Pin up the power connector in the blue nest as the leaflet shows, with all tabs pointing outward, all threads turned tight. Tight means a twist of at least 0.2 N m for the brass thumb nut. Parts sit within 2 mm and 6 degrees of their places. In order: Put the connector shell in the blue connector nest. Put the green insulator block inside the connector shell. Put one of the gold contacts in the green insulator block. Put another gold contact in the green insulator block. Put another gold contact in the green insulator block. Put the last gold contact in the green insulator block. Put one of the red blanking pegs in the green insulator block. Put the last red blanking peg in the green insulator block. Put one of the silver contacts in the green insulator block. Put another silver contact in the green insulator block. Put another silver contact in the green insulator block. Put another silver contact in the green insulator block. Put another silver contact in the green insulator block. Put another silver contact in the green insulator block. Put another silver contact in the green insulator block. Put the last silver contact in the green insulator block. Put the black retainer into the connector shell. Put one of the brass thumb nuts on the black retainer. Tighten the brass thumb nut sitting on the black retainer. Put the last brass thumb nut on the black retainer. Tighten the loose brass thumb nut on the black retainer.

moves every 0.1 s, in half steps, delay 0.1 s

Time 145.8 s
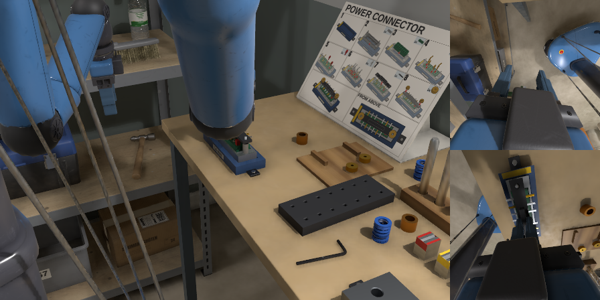C530 R502622482500600501592499540009e496574402 L428617499502599511520510402054e415590420

hold
hold
R501502498502500501510
R501502498502500501509
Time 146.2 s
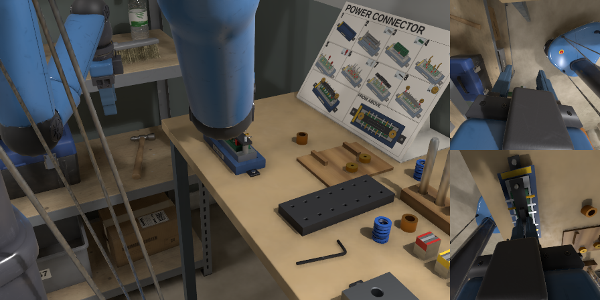C530 R502623482501600501592499540009e496574402 L428617499502599511520510402054e415590420

hold
hold
R500496500
R499480502
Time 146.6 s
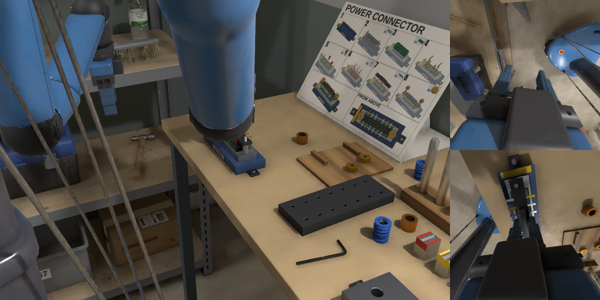C530 R502624482500600501592499540018e496575402 L428617499502599510520510402054e415590420

R503468499500496500520
R523474489500480500500
R549486478500460500500
R573494467498442499500
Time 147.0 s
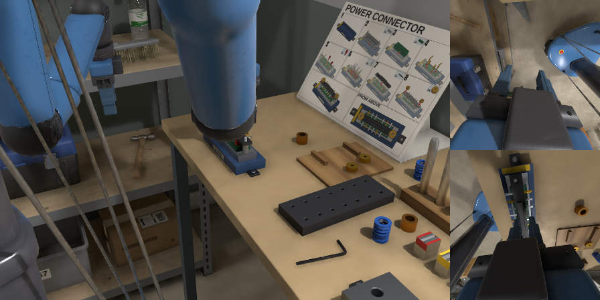C530 R505619480500600502587499550026e497575401 L428617499502599510520510402054e415590420

R589498462498432499500
R593500458500428500500
R592498459500426500500
R591498461498426499500
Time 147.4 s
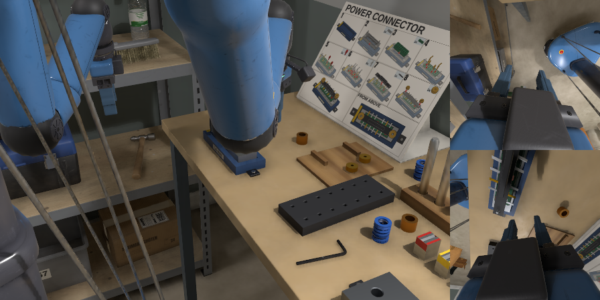C530 R525618472499600501551499586038e504577397 L428617499502599511520510402054e415590420

R592500459499426497500
R592500459499426497500
R592498459499426497500
R591496461501426498500
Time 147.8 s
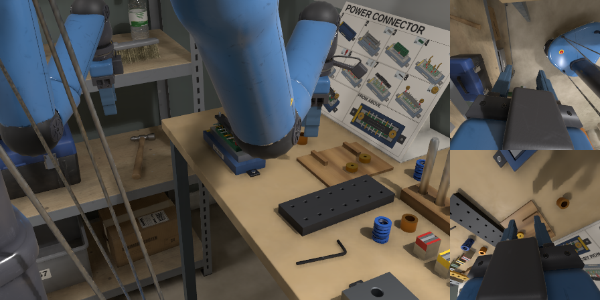C530 R545618464499600500496500600038e512578393 L428617499502599511520510402054e415590420

R589500462500428500500
R573516467498440499500
R555532476499456497500
R529542488501476498500
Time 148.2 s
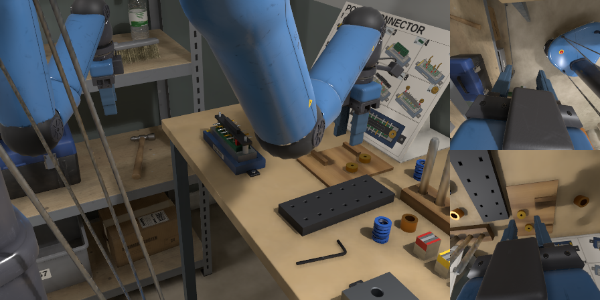C530 R563620456499600500449500586038e519576391 L428617499502599511520510402054e415590420

R509544496
R501528498501498498500
hold
R497500501500500500500
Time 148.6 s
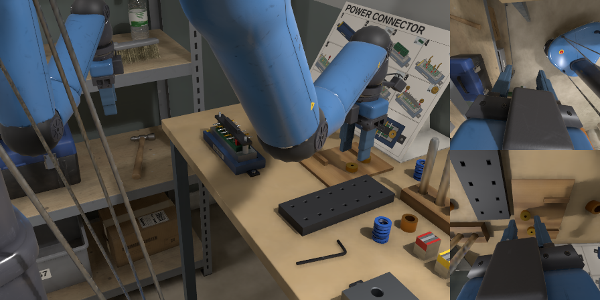C530 R566628455500600500443500582038e520577390 L428617499502599511520510402054e415590420

hold
R500500500
R500502500
R500512500
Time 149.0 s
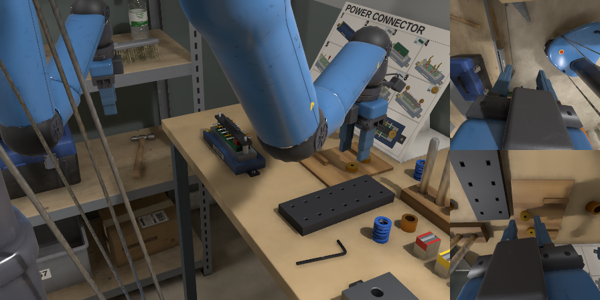C530 R565628455500600500443500582038e520577390 L428617499502599511520510402054e415590420

R500524500
R500530500
R500530500
R500526500
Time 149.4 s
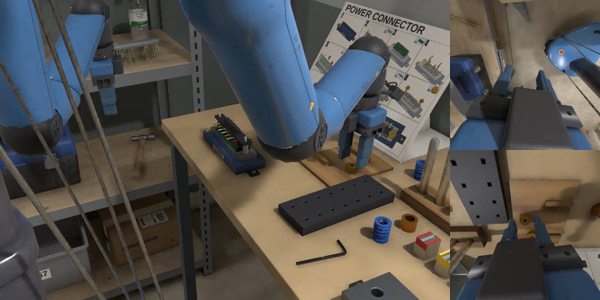C530 R566633455500600500443500582038e520577390 L428617499502599511520510402054e415590420

R500522500
R500514500
hold
hold
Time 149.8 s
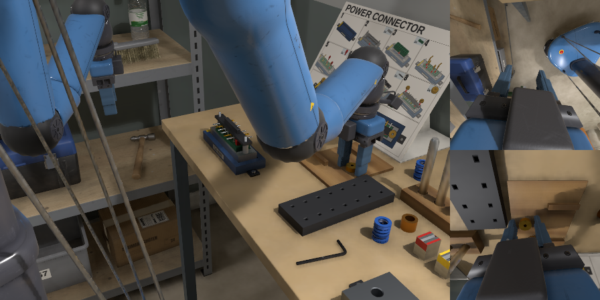C530 R566637455500600500443500582038e520577390 L428617499502599511520510402054e415590420

R500498500501500498462
hold
R500500500500500500500
hold
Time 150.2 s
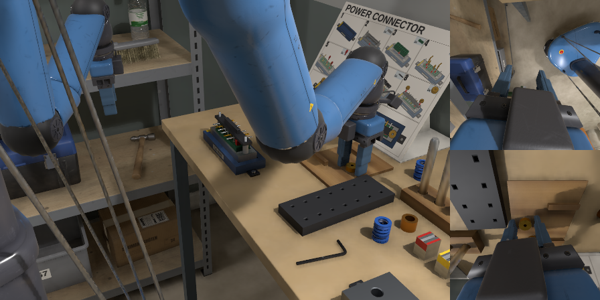C530 R566637455500600500443500582033e520577389 L428617499502599511520510402054e415590420

hold
hold
R500496500
R500482500
R500466500
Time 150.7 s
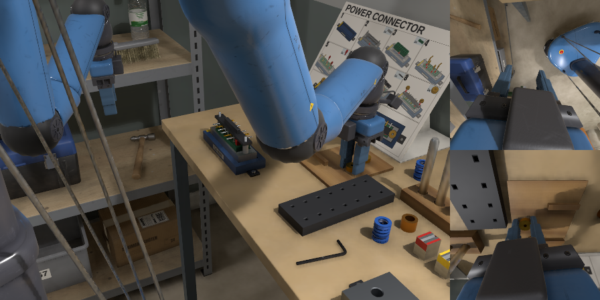C530 R566637455500600500443500582024e520577389 L428617499502599511520510402054e415590420

R499460497
R498462499
R500478500
hold
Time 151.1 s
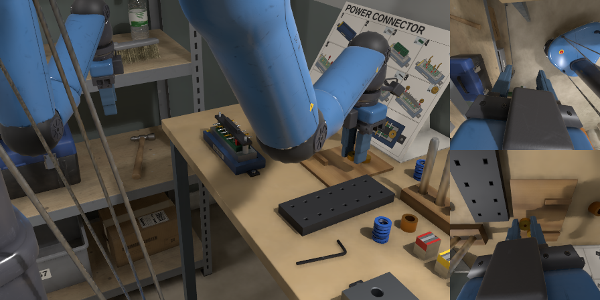C530 R566629455500600500443500582024e520577389 L428617499502599511520510402054e415590420

hold
R500498500
hold
R500484500
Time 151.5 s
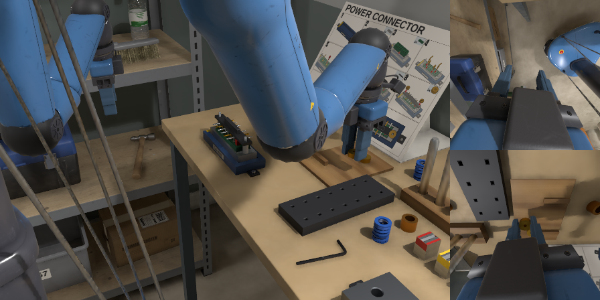C530 R566628455500600500443500582024e520577390 L428617499502599511520510402054e415590420

R498458499
R482438504500494500500
R453436510499486502500
R425452516499478502500
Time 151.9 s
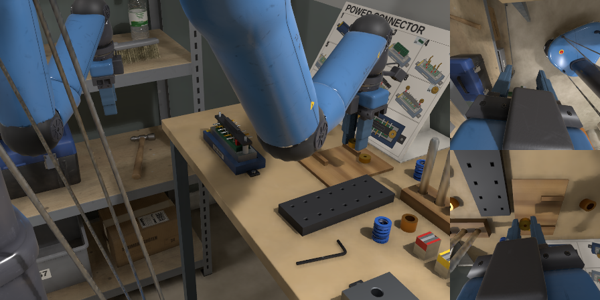C530 R564620456500600500442500581024e520577390 L428617499502599511520510402054e415590420

R405478519500472500500
R396496519500470500500
R393500520499470502500
R393500520500468500500
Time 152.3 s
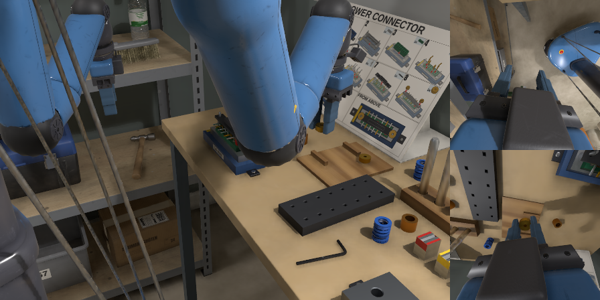C530 R545614459500600500427500568024e512579390 L428617499502599510520510402054e415590420

R395500521503468499500
R398502520502470501500
R401500519501470503500
R418508517499476502500
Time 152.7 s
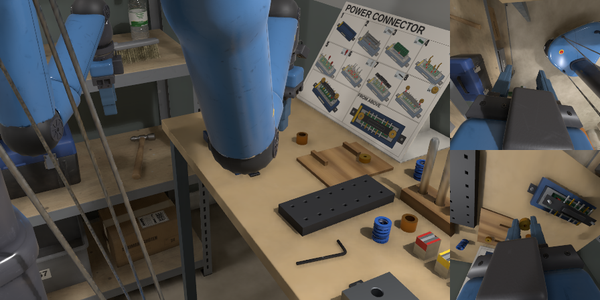C530 R521614463501600501413500549024e503581389 L428617499502599511520510402054e415590420

R447522511497484501500
R475524505
R492512503
hold
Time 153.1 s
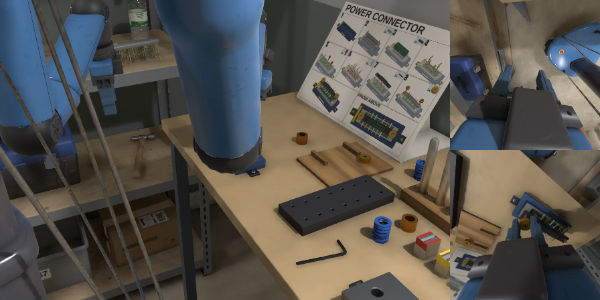C530 R508618466500600500407500537024e498581390 L428617499502599511520510402054e415590420

hold
R501500498
hold
hold
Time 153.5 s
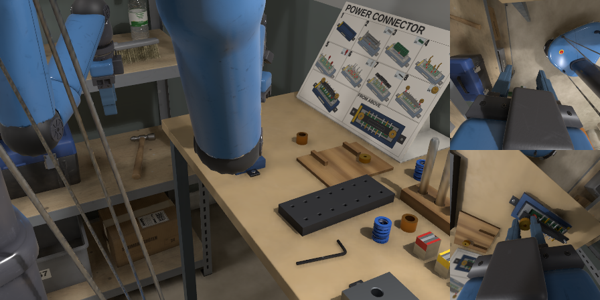C530 R508618466500600500407500537024e498581390 L428617499502599511520510402054e415590420

R500500500
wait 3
R500506500500498500500
R500514500
R501518498
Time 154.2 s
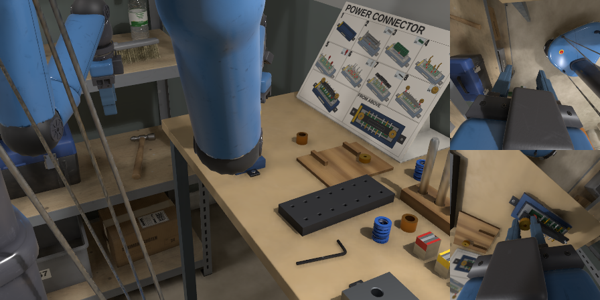C530 R508619466500600500407500537024e498581389 L428617499502599511520510402054e415590420

R501518498
R501512498
R501506498501506498500
R500506500500540500500
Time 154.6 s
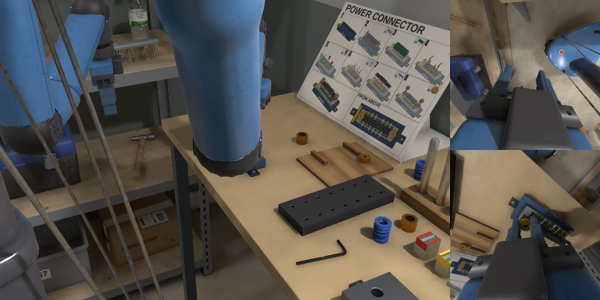C530 R508622466500600500407500537023e498582389 L428617499502599511520510403054e415590420

R500506500500578500500
R501506498500598500500
R501506498499606502500
R501506498499610502500
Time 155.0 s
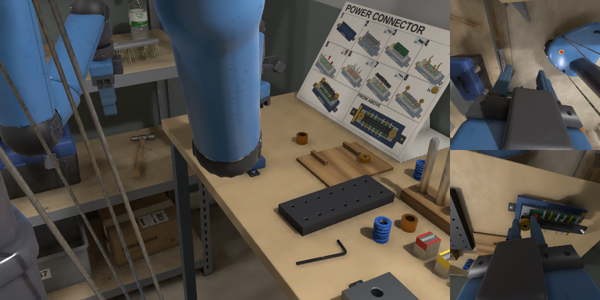C530 R508622466501600500435500576023e498582389 L428617499502599511520510402054e415590420

R501506498500612500500
R501506498499612502500
R501506498499610502500
R501504498500610500500
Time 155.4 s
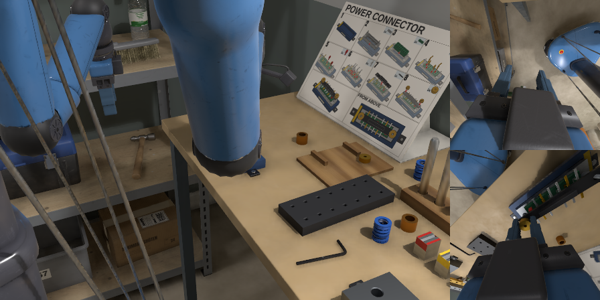C530 R508622466500600500514500599023e498582389 L428617499502599511520510402054e415590420

R502504496499610502500
R502504496499612502500
R501504498499612502500
R501504498499610502500
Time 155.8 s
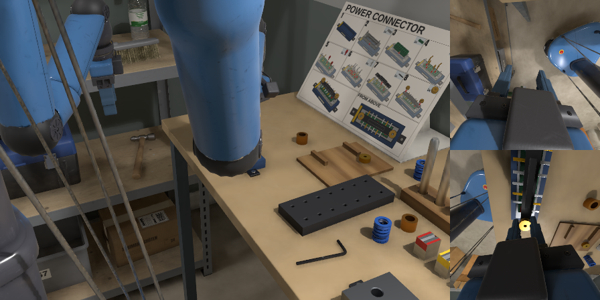C530 R508622466500600500583500556023e498582389 L428617499502599511520510402054e415590420

R499504497499610502500
R499504497499610502500
R499504497499610502500
R499504497499612502500
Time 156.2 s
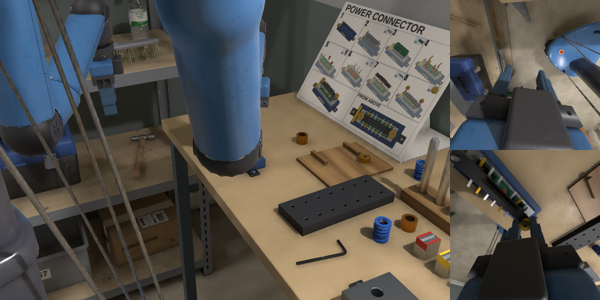C530 R509622466500600500597500476023e498582389 L428617499502599511520510402054e415590420

R499504497499610502500
R499504497501610503500
R499504497501610503500
R498504499499610502500
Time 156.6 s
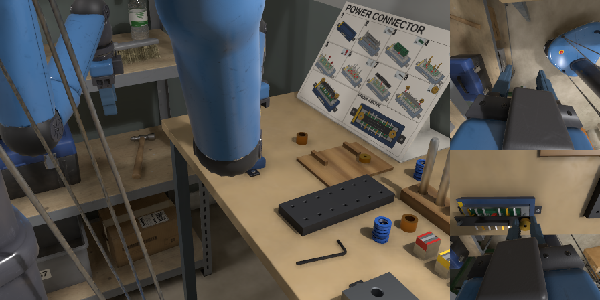C530 R509622466500600500547500412023e498582389 L428617499502599511520510402054e415590420

R498504499499610502500
R498504499501610503500
R498504499501612503500
R498504499499612502500
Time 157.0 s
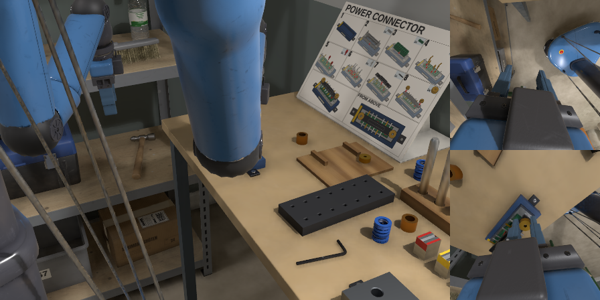C530 R509622466500600500467500406023e498582388 L428617499502599511520510402054e415590420

R498504499499610502500
R498504499500604500500
R500504500500592500500
R500504500499558502500
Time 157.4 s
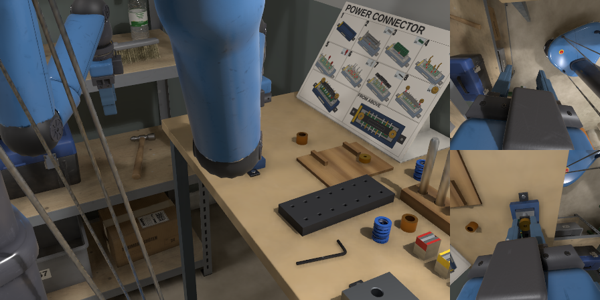C530 R509622466500600501408501460023e498582388 L428617499502599511520510402054e415590420

hold
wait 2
R500504500500500500510
R500504500500500500508
hold
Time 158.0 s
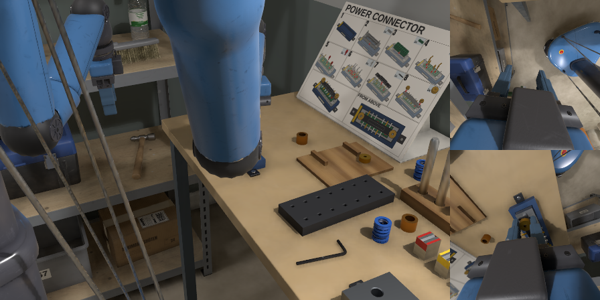C530 R509622466501600501401501484023e498582388 L428617499502599511520510402054e415590420

hold
hold
hold
R500498500500478500500
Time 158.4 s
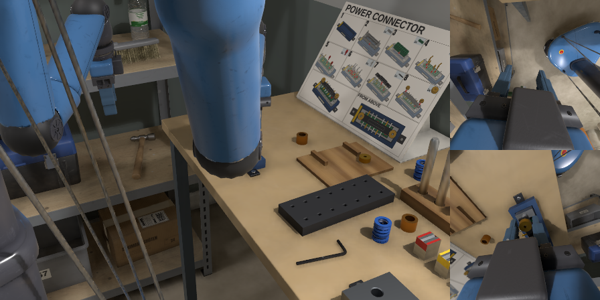C530 R509623466500600500401500484031e498582388 L428617499502599511520510402054e415590420

R498498499500440500500
R498498499500410500500
R500500500500396500500
R500500500500392500500
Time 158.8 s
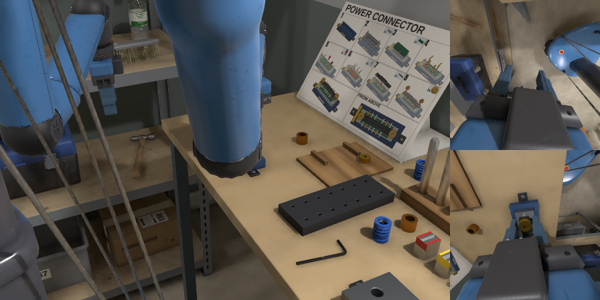C530 R508623466500600500415500447031e498582388 L428617499502599511520510402054e415590420

R500500500500392500500
R500498500500392500500
R500498500500392500500
R500500500500390500500
